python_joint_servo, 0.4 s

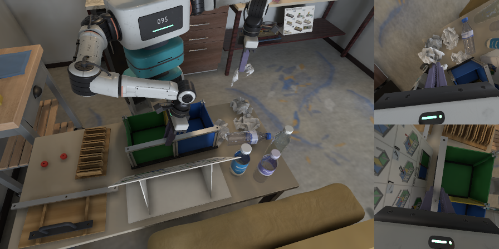R joints 94 28 -105 91 -89 94 -9, 461 -195 909, -10 -29 -95, -95 32 0, 21. L joints 103 58 -88 115 -78 98 -72, 398 251 1038, 0 -1 -100, 76 -65 0, 2. Torso joints 383. Base. Camera 892 -409 1616, -50 36 -79, 58 82 1
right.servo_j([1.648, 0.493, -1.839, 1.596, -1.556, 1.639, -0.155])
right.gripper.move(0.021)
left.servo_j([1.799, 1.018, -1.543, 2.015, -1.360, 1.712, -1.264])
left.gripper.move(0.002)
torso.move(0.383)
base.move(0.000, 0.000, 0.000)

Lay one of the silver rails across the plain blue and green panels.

right.servo_j([1.631, 0.492, -1.846, 1.592, -1.570, 1.624, -0.153])
right.gripper.move(0.000)
left.gripper.move(0.000)
